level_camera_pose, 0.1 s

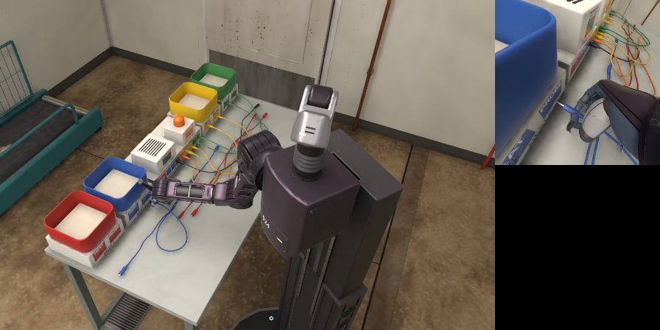R -295 1235 1037, -47 88 -3, 41 24 88, 1, tips 16 28 90, 16 45 92, 6 37 53, -9 36 47, -18 35 42. Base. Camera 1262, 3 70 71, 100 -4 0
R426809509453588497541524588001t500500500i500500500m500500500r500500500l500500500 B500500500

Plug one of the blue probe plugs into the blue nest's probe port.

R425809510453588497541524588000t501508496i501492495l501499501
